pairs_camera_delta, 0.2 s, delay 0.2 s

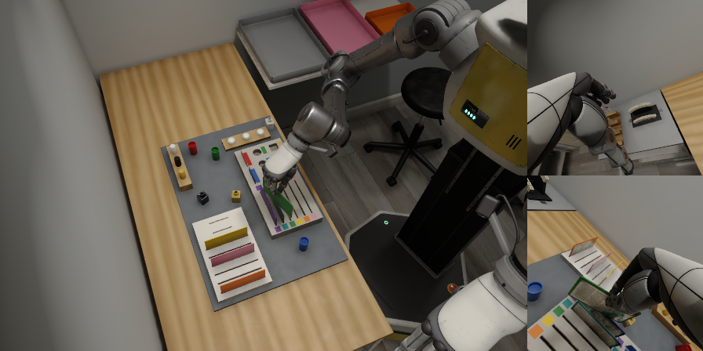R 41 42 1172, -7 63 78, -79 44 -43, 0, tips 18 45 134, 18 59 135, 7 48 68, -11 46 61. L 232 224 574, 0 57 82, 81 -48 34, 104, tips 9 10 133, 25 -112 135, 7 -113 135, -11 -113 131. Base. Camera 1156, 0 -57 -82

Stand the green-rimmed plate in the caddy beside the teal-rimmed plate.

R: position x=+17 y=-20 z=+27 rotation rx=+1.1 ry=+10.5 rz=+15.2 thumb thumb_x=+1 thumb_y=+10 thumb_z=-4 index index_x=+1 index_y=-10 index_z=-4 middle middle_x=+0 middle_y=+0 middle_z=-1 ring ring_x=+0 ring_y=+1 ring_z=+0 | L: position x=+0 y=+1 z=+0 | base forward=+0 left=+0 turn_left=+0.0
